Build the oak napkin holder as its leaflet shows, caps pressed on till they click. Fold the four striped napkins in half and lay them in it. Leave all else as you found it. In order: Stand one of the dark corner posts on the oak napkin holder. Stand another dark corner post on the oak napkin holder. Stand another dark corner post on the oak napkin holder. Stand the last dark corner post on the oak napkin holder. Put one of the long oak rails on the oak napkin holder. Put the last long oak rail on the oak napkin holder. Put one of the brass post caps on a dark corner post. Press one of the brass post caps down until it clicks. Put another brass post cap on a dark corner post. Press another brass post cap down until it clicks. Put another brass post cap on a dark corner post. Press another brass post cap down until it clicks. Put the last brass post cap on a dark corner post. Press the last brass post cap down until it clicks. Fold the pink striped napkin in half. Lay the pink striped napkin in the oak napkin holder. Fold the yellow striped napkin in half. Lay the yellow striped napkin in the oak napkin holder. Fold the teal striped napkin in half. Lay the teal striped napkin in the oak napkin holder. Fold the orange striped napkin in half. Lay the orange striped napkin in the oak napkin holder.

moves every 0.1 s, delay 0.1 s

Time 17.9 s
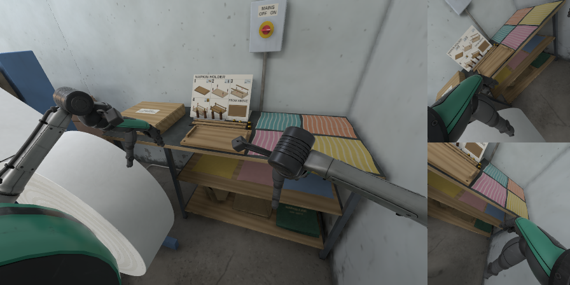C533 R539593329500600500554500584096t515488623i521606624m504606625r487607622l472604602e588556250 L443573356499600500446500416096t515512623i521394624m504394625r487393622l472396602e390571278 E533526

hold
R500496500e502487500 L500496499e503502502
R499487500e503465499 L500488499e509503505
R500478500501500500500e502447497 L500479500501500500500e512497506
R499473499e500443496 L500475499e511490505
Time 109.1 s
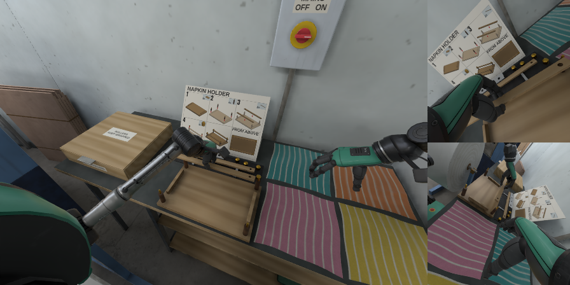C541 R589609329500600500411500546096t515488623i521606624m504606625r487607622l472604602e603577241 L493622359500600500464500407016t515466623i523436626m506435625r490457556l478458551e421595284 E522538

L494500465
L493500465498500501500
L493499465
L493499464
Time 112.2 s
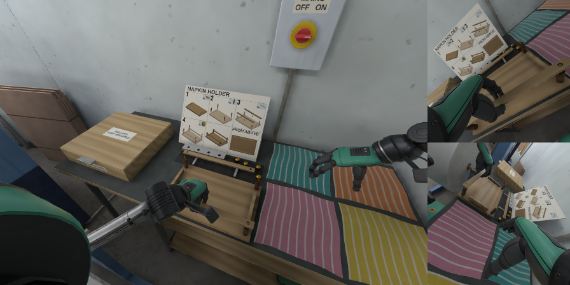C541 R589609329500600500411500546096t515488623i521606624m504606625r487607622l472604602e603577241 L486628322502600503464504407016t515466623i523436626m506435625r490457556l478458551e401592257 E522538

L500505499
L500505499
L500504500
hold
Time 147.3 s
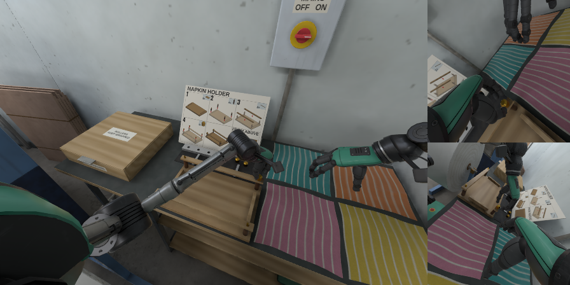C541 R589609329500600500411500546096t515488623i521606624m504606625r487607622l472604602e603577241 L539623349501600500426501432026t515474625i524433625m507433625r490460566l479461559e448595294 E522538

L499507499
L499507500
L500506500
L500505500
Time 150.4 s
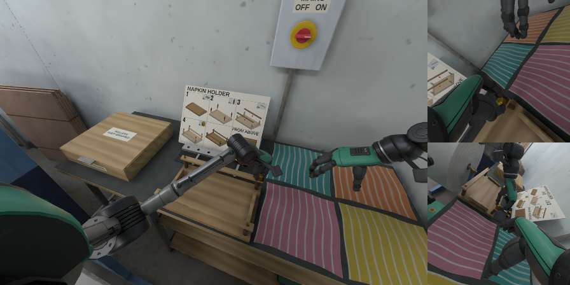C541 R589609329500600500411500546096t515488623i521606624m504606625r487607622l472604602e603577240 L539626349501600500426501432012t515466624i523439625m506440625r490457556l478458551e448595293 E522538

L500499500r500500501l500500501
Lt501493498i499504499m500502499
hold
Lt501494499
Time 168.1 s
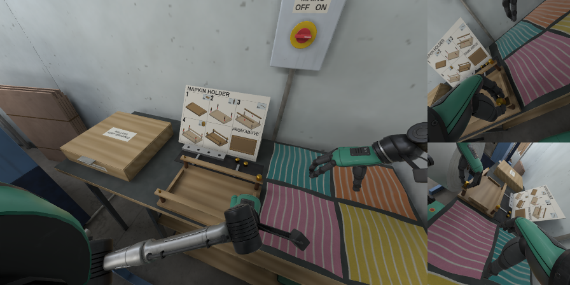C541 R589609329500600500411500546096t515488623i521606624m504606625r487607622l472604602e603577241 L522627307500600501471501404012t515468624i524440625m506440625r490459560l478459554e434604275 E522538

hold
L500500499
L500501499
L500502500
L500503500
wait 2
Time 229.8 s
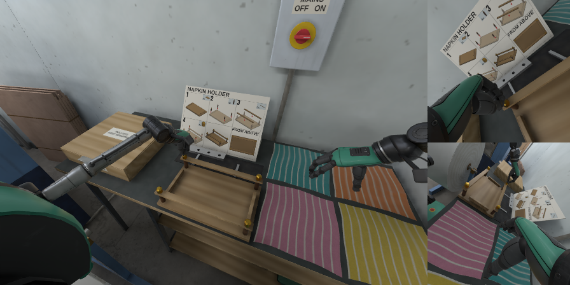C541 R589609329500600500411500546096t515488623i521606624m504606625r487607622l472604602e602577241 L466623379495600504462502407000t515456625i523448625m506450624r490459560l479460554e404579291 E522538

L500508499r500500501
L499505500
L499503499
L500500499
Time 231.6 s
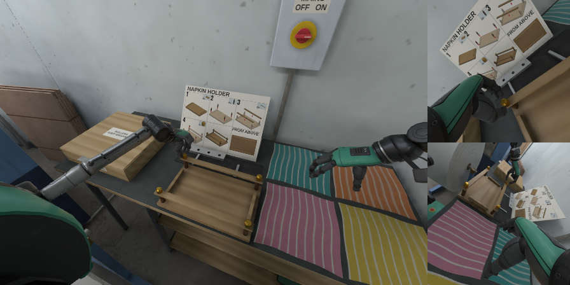C541 R589609329500600500411500546096t515488623i521606624m504606625r487607622l472604602e603577241 L466622378495600503462500407025t515473625i523434625m506433626r490459563l479460558e404578290 E522538

Lr500500502
hold
Lr500500501
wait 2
L500501500
L500503500
L500505500
L500507499
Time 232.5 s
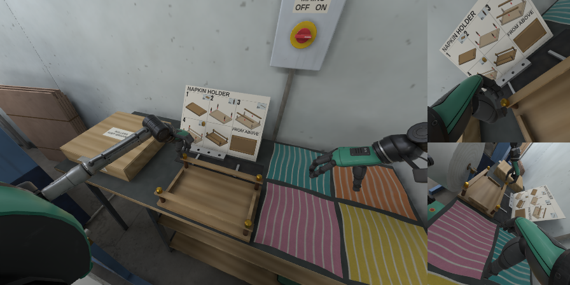C541 R589609329500600500411500546096t515488623i521606624m504606625r487607622l472604602e603577241 L466622378495600503462501407025t515473625i523433625m506433626r490459565l478461559e404578290 E522538

L500507499
L500507499
L500506500
L500504500
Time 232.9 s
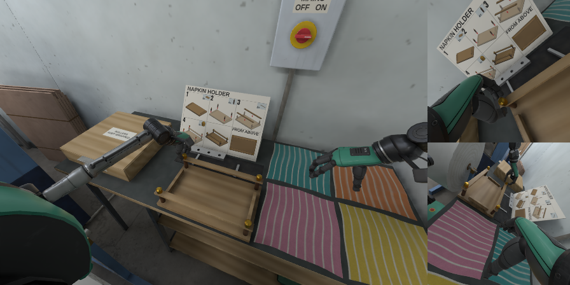C541 R589609329500600500411500546096t515488623i521606624m504606625r487607622l472604602e603577241 L466625378495600503462500407025t515473625i523433625m506433626r490459565l478461559e405579290 E522538

L500502500
hold
hold
hold
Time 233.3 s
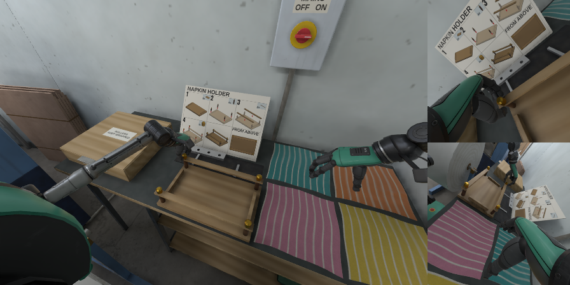C541 R589609329500600500411500546096t515488623i521606624m504606625r487607622l472604602e603577241 L466627378495600503462500407025t515473625i523433625m506433626r490459565l478461559e405579289 E522538

Lt500494500i500504500m500506500
hold
Lt500494500i500505500m500506500
Lt500497499i500501500m500502499
Lt500493498i500503499m500504498r500500499
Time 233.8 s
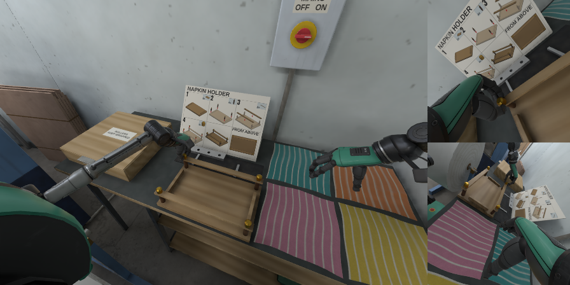C541 R589609329500600500411500546096t515488623i521606624m504606625r487607622l472604602e603577241 L466627378495600503462500407015t516468625i523438625m506438626r490459565l478461559e405579289 E522538

Lt500492497i500503499r500500497l501500497
Lt500494498
Lt500493498r500500497
Lt500492498i499504499m500505498r500500497l501500498
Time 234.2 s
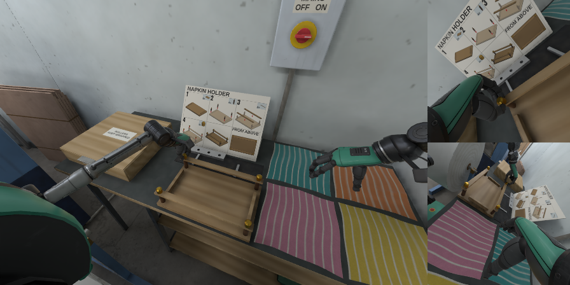C541 R589609329500600500411500546096t515488623i521606624m504606625r487607622l472604602e603577240 L466627378495600503462500407013t516466624i524438625m506439625r490459563l479461557e405579289 E522538

Lt500491498l500500498
Li499505499r500500497l500500498
Lt501491497l500500498
L500498500r500499497l500499498
L500497500t501492498l500499498
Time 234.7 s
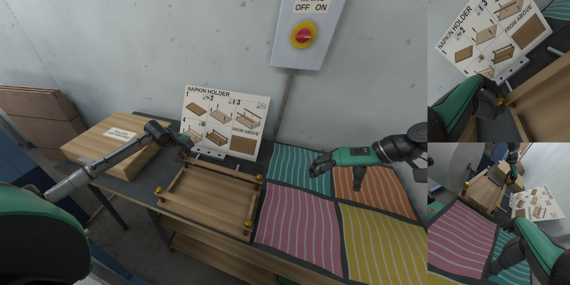C541 R589609329500600500411500546096t515488623i521606624m504606625r487607622l472604602e603577240 L466627378495600503462500407012t515466624i524439625m507439625r490460559l479461554e405579289 E522538

L500496500t501493498i499504498
L500497499r499499498l500499499
Li499503499m500504499l500499499
hold
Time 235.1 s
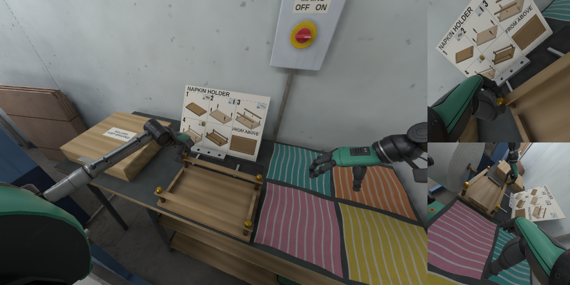C541 R589609329500600500411500546096t515488623i521606624m504606625r487607622l472604602e603577240 L466626378495600503462501407012t516466624i523439625m506439625r490459557l478459552e405579290 E522538

L500499500t501491497i499504499r500499499l500499499
Li499505498m499505498
hold
Lr500499500
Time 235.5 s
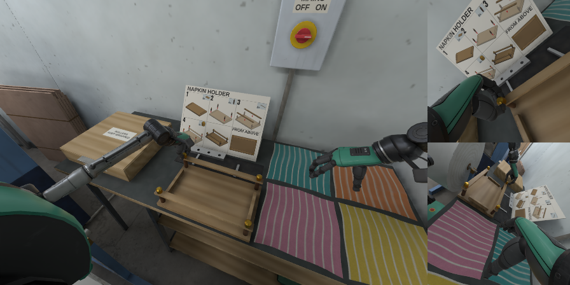C541 R589609329500600500411500546096t515488623i521606624m504606625r487607622l472604602e603577240 L466626378495600503462500407012t516466624i523438625m506439625r490458556l478458551e405579290 E522538

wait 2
L500500500
L500501500
L500502500
L500503499
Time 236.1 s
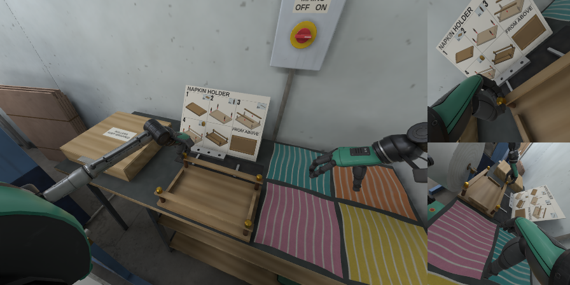C541 R589609329500600500411500546096t515488623i521606624m504606625r487607622l472604602e603577240 L466626378495600503462500407012t516466624i523438625m506440625r490457556l478458551e405579290 E522538

L500503499
L500502500
hold
hold
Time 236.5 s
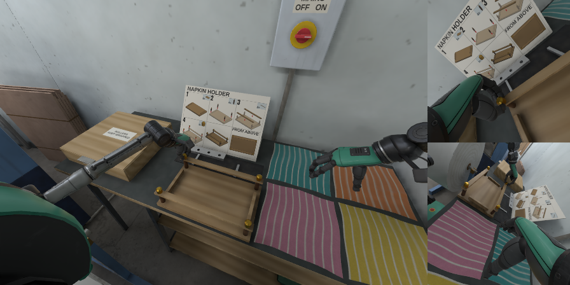C541 R589609329500600500411500546096t515488623i521606624m504606625r487607622l472604602e603577241 L466627378495600503462501407012t516466624i523438625m506440625r490457556l478458551e405580289 E522538

Lt500493498i500504499m500503499
Lt500498500i500501500m500501500
Lt500501500i500499500m500499500
Lt500501500i500499500m500499500
Lt500502500i500498500m500498500
Lt500502500i500497500m500497500
Lt500507500i500494500m500492500r500501501l500501501
Lr500501502
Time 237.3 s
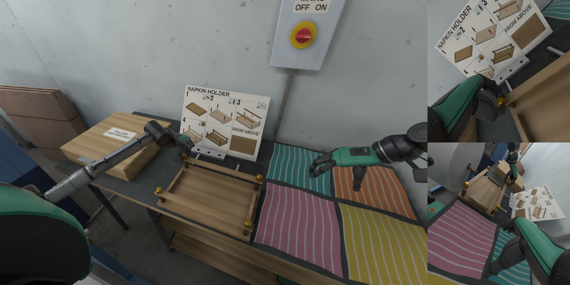C541 R589609329500600500411500546096t515488623i521606624m504606625r487607622l472604602e603577241 L466627378495600503462500407017t516469624i524436625m506438625r490457556l478458551e405580289 E522538

Lr500502506l501502505
Lm501498500r500501504l501501503
Lt500501500r500503504l501502506
Lr500501505
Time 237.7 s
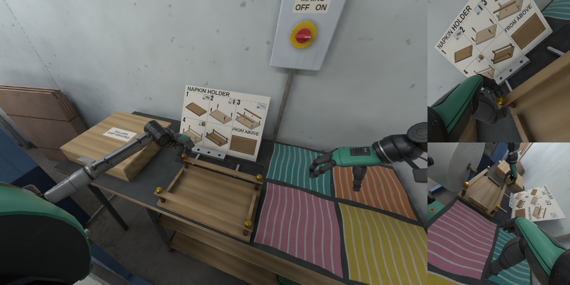C541 R589609329500600500411500546096t515488623i521606624m504606625r487607622l472604602e603577241 L466627378495600503462500407029t516475624i524431625m506431625r490459560l478460554e405580289 E522538

Ll500501504
hold
Lr500500502
Lr500500501
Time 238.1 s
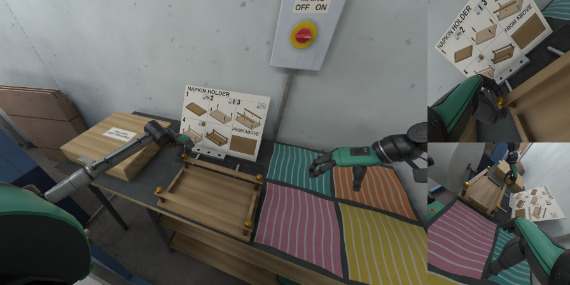C541 R589609329500600500411500546096t515488623i521606624m504606625r487607622l472604602e603577241 L466627378495600503462500407029t515475624i524431625m507430625r490460565l478461559e405580289 E522538

L500496500
L500491500
L500485500
L500482499
L500480499
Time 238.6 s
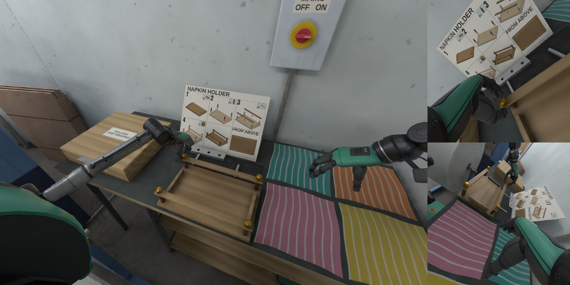C541 R589609329500600500411500546096t515488623i521606624m504606625r487607622l472604602e603577240 L466624378495600503462500407029t515475624i524431625m507430625r490460566l478461559e404579290 E522538

L499480500
L500483500
L500488500
L500494500
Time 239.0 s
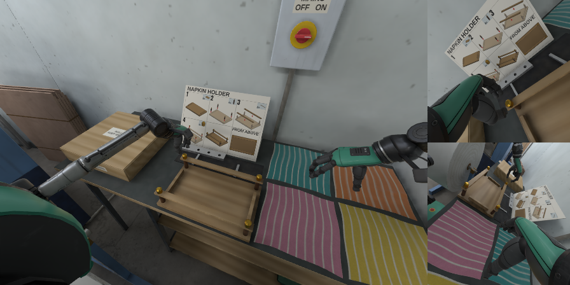C541 R589609329500600500411500546096t515488623i521606624m504606625r487607622l472604602e603577241 L466616378495600503462501407029t515475624i524431625m507430625r490460566l478461559e403576291 E522538

L500497500
hold
hold
hold
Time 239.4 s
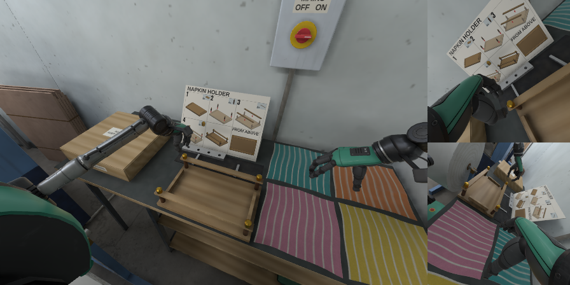C541 R589609329500600500411500546096t515488623i521606624m504606625r487607622l472604602e603577241 L466615378495600503462501407029t515475624i524431625m507430625r490460566l478461559e403576291 E522538

E491502
E467508
E436515
E412520
E408521
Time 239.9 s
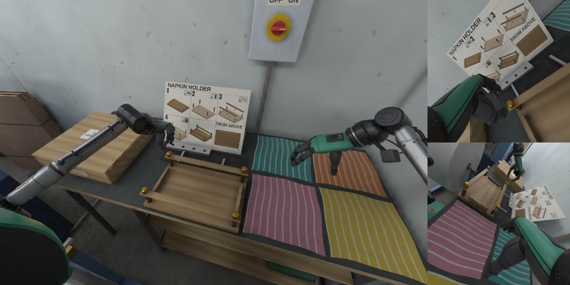C543 R573608341500600500405500532096t515488623i521606624m504606625r487607622l472604602e600576256 L444614372494600502476500403029t515475624i524431625m507430625r490460566l478461559e395575277 E514540

E427517
hold
hold
hold
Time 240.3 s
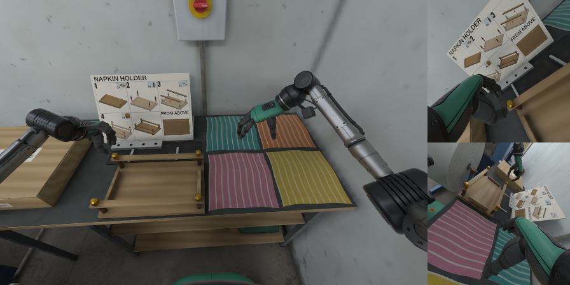C547 R538607359500600500400500503096t515488623i521606624m504606625r487607622l472604602e587575284 L405612350494600500505500400029t515475624i524431625m507430625r490460566l478461559e385574245 E497544

hold
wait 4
Ri501500500r500492501l500499501
Ri502500500m501500500r500462496l502480507
Rm502500500r502437471l505448499
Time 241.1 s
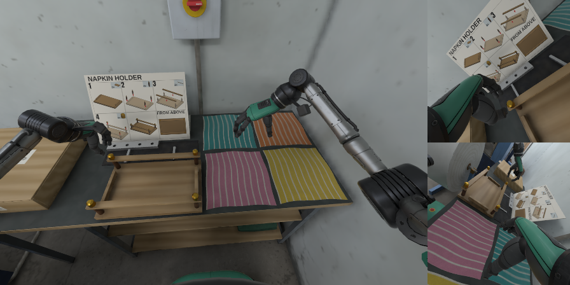C547 R536607359500600500400500502096t515488623i522606624m504606625r488602622l472603603e587575285 L404612349494600500507500400029t515475624i524431625m507430625r490460566l478461559e385574244 E496544

Ri502500500r502445450l507437472
Rr502471450l505457453
Rr501494474l502484460
Rl500500483
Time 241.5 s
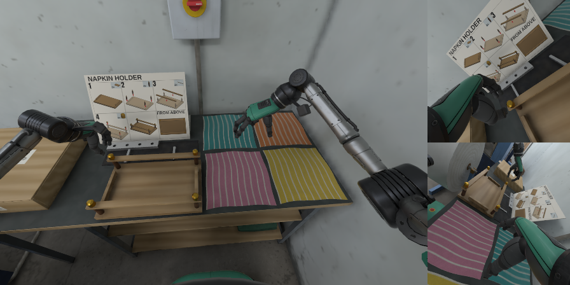C547 R536607359500600500400500502096t515488623i524605624m506606625r489540572l479538571e587575285 L404612349494600500507500400029t515475624i524431625m507430625r490460566l478461559e385574244 E496544

Rr501500498l501500497
R500500500500501500500t500505501i500491501m500494500r500501496l501501497 L503500499t500507500i500493500m500494500e498497500
R502500499500503500500t500511501i500486501m500489500 L508500498t500511500i500490500m500490500
R504501498500506500500t500511501i500486501m500488500 L515499497500500499500
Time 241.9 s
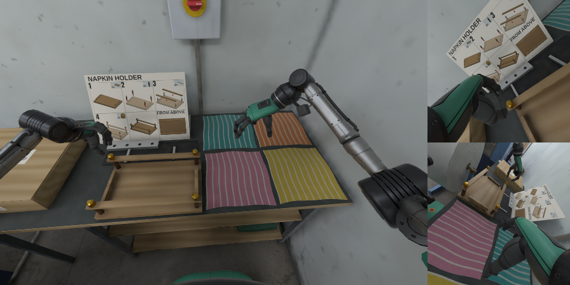C547 R536607359500600500400500503096t515490624i524600625m506603625r490540567l479539562e587575285 L405613349494600500507500400035t515478624i524428625m507428625r490460566l478461559e385573244 E496544

R505502496500508501500t500513500i500489500m500488500l500500499 L521498496500500498500
R506503495499510501500t500512500i500489500m500488500 L528498495501500498500
R508503495499513501500t500513500i500490500m500488500 L535498493501500497500
R509504495499515501500t500506500i500496500m500490500 L539498492501500497500
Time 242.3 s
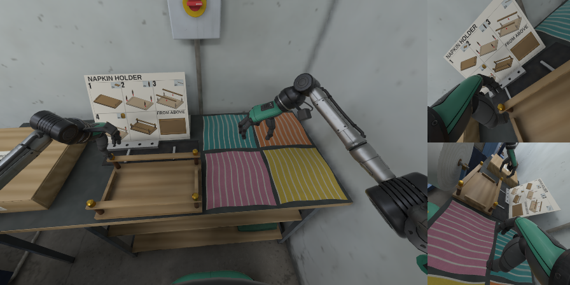C547 R538608358499600499401499516065t515506624i524584626m506588625r490540566l479539560e590577282 L414612347496600501507501400050t515486624i524421625m507421625r490460566l478461559e386575244 E496544

R509504494499515501500t500505500i500497500m500495500 L540497492501500497500
R509504494499515501500t500499500i500499500m501500500 L540497493500500497500
R509504494499515501500t500510499i499494499m500496499r500500499l500500499 L540497493500500497500
R509505494499515501500t500501500i500499500m500498500r500500501 L540497493501500497500
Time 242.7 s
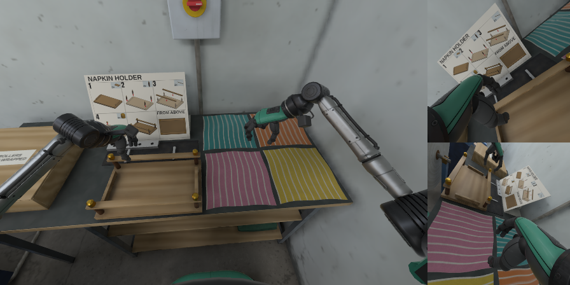C547 R542610355498600498407498537055t515511624i524580626m506581625r490540566l479539560e595579275 L431611344501600502507502400050t515486624i524421625m507420625r490460566l478461559e390579246 E496544

R509504494499515501500t500507500i500496500m500496500r500499500 L540498492501500497500
R508504494499515501500t500498500i500502500m500501500r500500501 L540498493500500497500
R509504495499515501500t500499500i500501500m500501500 L540499495500500498500
R509504495499515501500l500500501 L541500497500501498500
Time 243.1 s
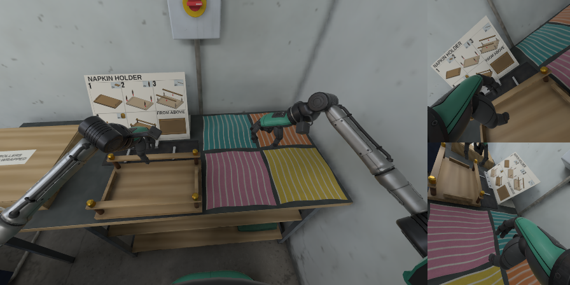C547 R545611353496600498416498554046t515517624i524577625m506578625r490540566l478539559e599581268 L445610342504600503507502400050t515486624i524421625m507420625r490460566l478461559e396585249 E496544

R509504494499515501500 L541501499
R508504494500515501500 L541501500500500499500
R508504494500515501500 L540501500
R507505494499514501500l501500500 L541501500501500499500
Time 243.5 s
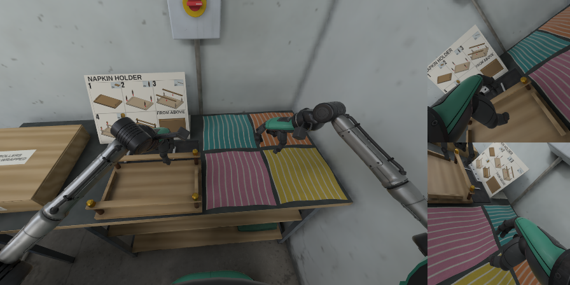C547 R549613351494600498431497573050t515515624i523579625m506579625r490540566l478539560e603582261 L464611341506600503507502400050t515486624i524421625m507420625r490460566l478461559e406589255 E496544

R506506495499514502500 L541502500
R505507495499515501500 L541502500500500498500e525504515
R505507495499515501500 L540502500
R503509495499515501500 L540503500
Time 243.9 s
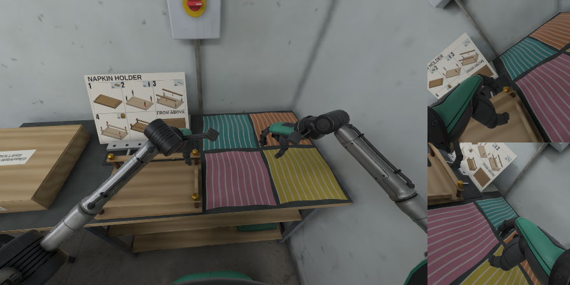C547 R551616349491600498449497586050t515514624i523579625m506579625r490540566l479539560e604583256 L481612341508600503507502400050t515486624i524421625m507420625r490460566l478461559e417593261 E496544

R502511495499515501500 L540505500500500499500
R501512494500515501500 L535510500
R499513494500515502500 L526516500
R497515495500515502500 L517522500
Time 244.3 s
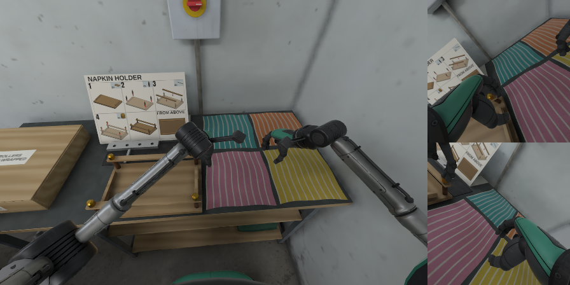C547 R552620346489599499468497595050t515514624i523579625m506579625r490540566l479539560e604586250 L496615341509600503507502400050t515486624i524421625m507420625r490460566l478461559e428594266 E496544

R496515496499515501500 L511526501
R496516496499514501500 L507527501
R497516497500512501500 L505526501501500499500
R498518497500508501500 L503524500
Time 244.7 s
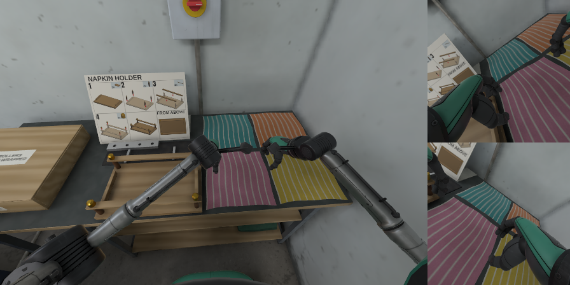C547 R551626345487599501487497599050t515514624i523579625m506579625r490540566l479539560e600591246 L501624342509600503507502400050t515486624i524421625m507420625r490460566l478461559e432596264 E496544

R498519498 L501521500
R499520499 L501520500
R499521500500500499500 L501521501e499501498
R499519500 L500519501
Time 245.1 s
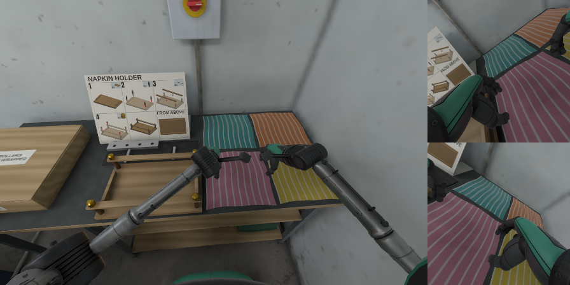C547 R550635344486599502494497600050t515514624i523579625m506579625r490540566l479539560e597593244 L502635342509600503507503400050t515486624i524421625m507420625r490460566l478461559e433597262 E496544

R499517499 L499515501500500500500
R500513500 L500512499
R500509500 L500509499
R500505500 L500506500
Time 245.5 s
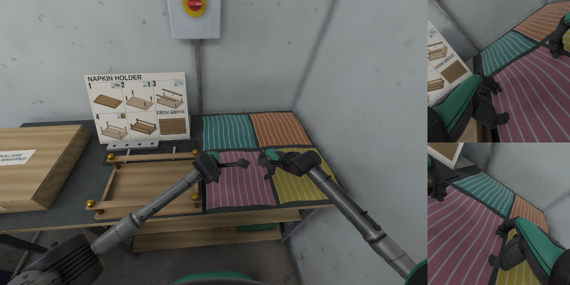C547 R549641344487599502494497600050t515514624i523579625m506579625r490540566l479539560e595595243 L502641342509600503507502400050t515486624i524421625m507420625r490460566l478461559e433598261 E496544

hold
hold
hold
R500501499 L500500500
R500502499 L500502500
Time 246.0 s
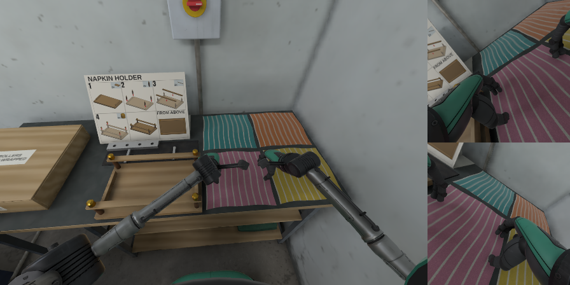C547 R549642344487599502494497600050t515514624i523579625m506579625r490540566l479539560e595595243 L502642342509600503507503400050t515486624i524421625m507420625r490460566l478461559e433598261 E496544

R500503499 L500503500
R499504499 L500504500
R499505499 L500504500
R500505499 L500505500
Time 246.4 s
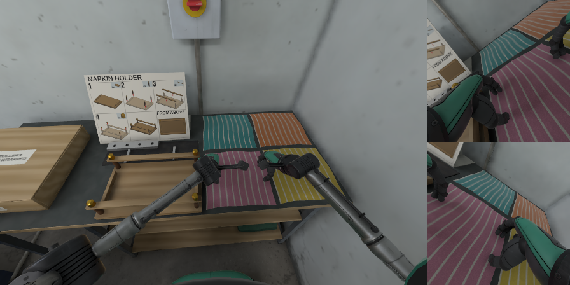C547 R549644344487599502494497600050t515514624i523579625m506579625r490540566l479539560e594595242 L502644342509600503507503400050t515486624i524421625m507420625r490460566l478461559e433598261 E496544

R500503499 L500504500
R500502499 L500503500
hold
hold
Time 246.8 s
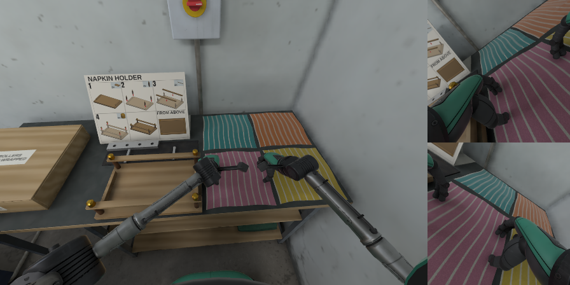C547 R549645344487599502494497600050t515514624i523579625m506579625r490540566l479539560e594596242 L502645342509600503507503400050t515486624i524421625m507420625r490460566l478461559e433598260 E496544

R500500500
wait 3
R500501500 L500501500
hold
R500502500 L500502500
hold
hold
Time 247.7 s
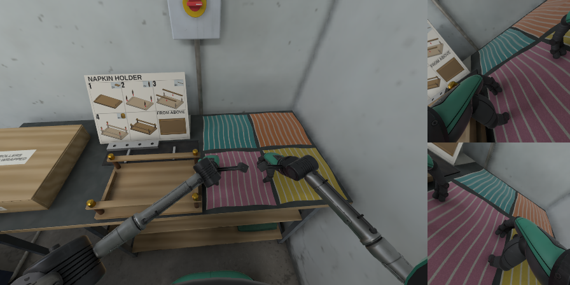C547 R549645344487599502494497600050t515514624i523579625m506579625r490540566l479539560e594596242 L502646342509600503507503400050t515486624i524421625m507420625r490460566l478461559e434598260 E496544

L500502500
R500502500t499499501
Lt499500501i500500501
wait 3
Rt500503500i500497500m500498500 Lt500497500i500503500m500503500
Rt500505499i500495500m500495500 Lt500495500i500505500m500505500
Li500506500
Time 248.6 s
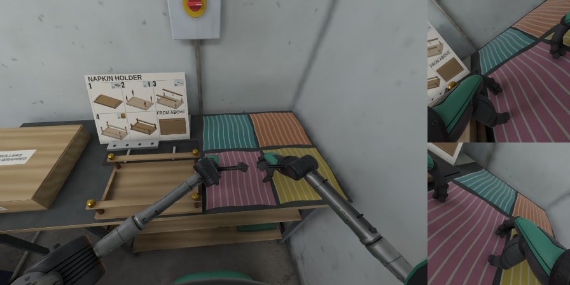C547 R549645344487599502494498600048t515515625i523578625m506579625r490540566l479539560e594596242 L502646342510600503507502400048t515485625i524422626m507422625r490460566l478461559e434598261 E496544

R500503500i500495500m500495500 Li500506499m500505500
Rt500505500i500495500m500495500 Lt500494499i500506499m500505500
Ri500495500m500495500 Li500506500m500505500
Ri500495500m500495500 L499502501m500505500
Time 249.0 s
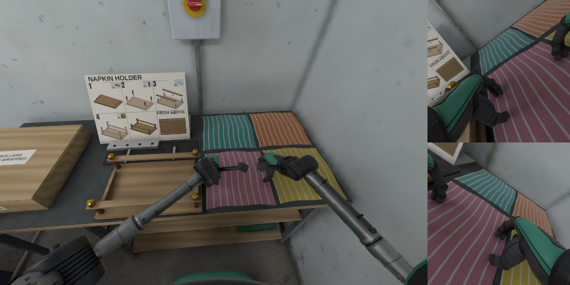C547 R549645344487599501494498600041t515516624i523571625m506572625r490540566l479539560e594596242 L502646342509600503507502400039t515484625i524430625m507428625r490460566l478461559e434598261 E496544

Rt500506500i500495500m500495500 Lt500499500i500504500m500505500
Ri500495500m500495500 Li500505500m500505500
Rt500507500i500495500m500495500 Li500505500m500505500
Ri500495500m500495500 Li500505500m500505500
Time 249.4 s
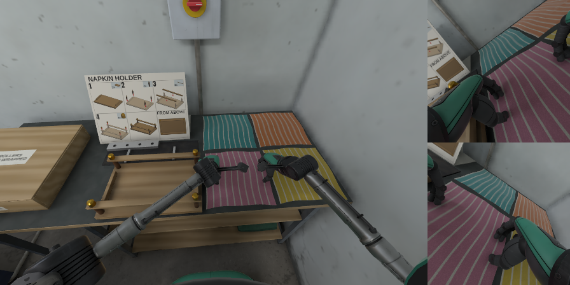C547 R549645344487599501494498600034t515516625i523565625m506566625r490540566l479539560e594596242 L502646342509600503507502400033t515483624i524435625m507434625r490460566l478461559e434598261 E496544

Rt500508500i500495500m500495500 Li500505500m500505500
Rt500509499i500495500m500495500 Li500505500m500505500
Rt500510499i500494500m500495500 Li500505500m500505500
Rt500511499i500494500m500495500 Li500506500m500505500
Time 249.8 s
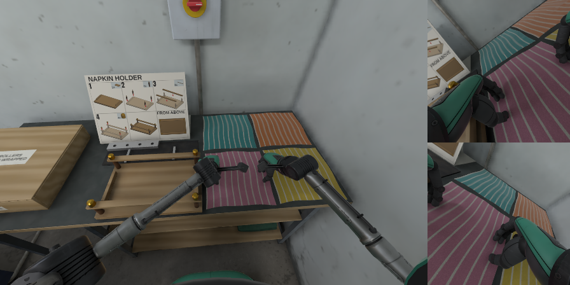C547 R549645344487599501494498600027t515518625i524559626m506560625r490540566l479539560e594596242 L502646342509600503507502400027t515483625i524441626m507440625r490460566l478461559e434598261 E496544

Ri500494500m500495500 Li500506500m500505500
Rt500509500i500494500m500495500 Li500506500m500505500
Rt500507500i500494500m500495500 Li500506499m500506500
Rt500507500i500494499m500499500 Li500506499m500506500
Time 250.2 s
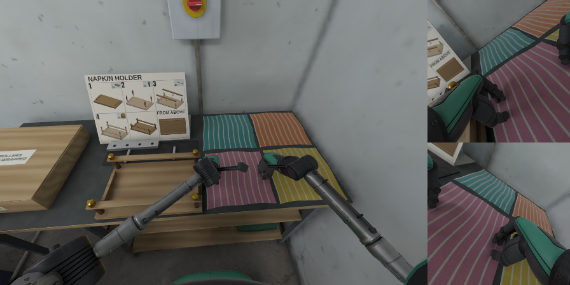C547 R549645344487599502494497600012t515527625i524553626m506556626r490540566l479539560e594596242 L502646342509599503507503400022t515483625i524448626m507445626r490460566l478461559e434598260 E496544

Rt500508499i500495498 Lm500506500
Rt500509499 Lt500495500i500501500m499505499
Rt500508498i499499499m500497498 Lt501484497i498504498m499507496r500500499
Rt501517494i498495498m500491496r500500497l500500498 Lt502473494i497509496m498511493r500500497l501499498
